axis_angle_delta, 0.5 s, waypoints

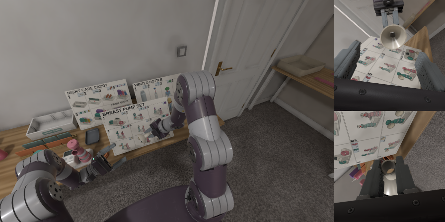R 458 -99 194, 41 56 -72, -69 -32 -65, 23. L 415 79 174, 20 -96 20, -45 -27 -85, 93. Base. Camera 19 -31 820, 65 -26 -71, -38 -93 0

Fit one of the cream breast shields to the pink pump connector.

right position: -1.8 7.9 0.6; rotation: 0.70 0.69 -0.16 4.6; gripper: 1.7
left position: 0.1 -0.7 0.1; rotation: -0.38 -0.16 0.91 0.5
base: 0.0 0.0 0.0
